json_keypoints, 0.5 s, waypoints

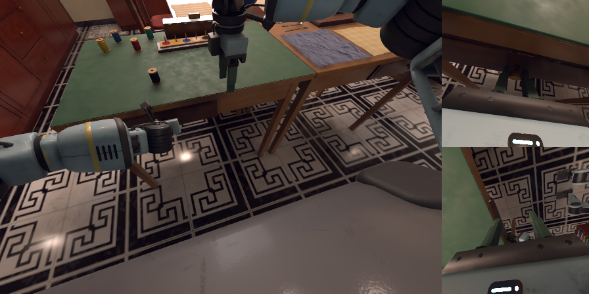R 591 -150 888, 0 1 -100, -100 0 0, 58. L 675 73 690, 81 1 -58, 0 -100 -1, 25. Base. Camera 226 -20 1137, 52 -16 -84, -30 -96 0
{"right": {"points": [590.4, -151.2, 1007.9, 629.7, -150.0, 888.0, 551.6, -150.3, 887.8]}, "left": {"points": [577.5, 72.6, 759.7, 675.2, 50.7, 689.8, 675.0, 96.1, 690.1]}, "base": [0.0, 0.0, 0.000]}

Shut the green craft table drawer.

{"right": {"points": [591.1, -151.4, 1007.4, 630.3, -150.1, 887.5, 552.2, -150.4, 887.4]}, "left": {"points": [592.0, 73.4, 761.2, 690.6, 64.0, 692.7, 690.5, 84.5, 692.8]}}
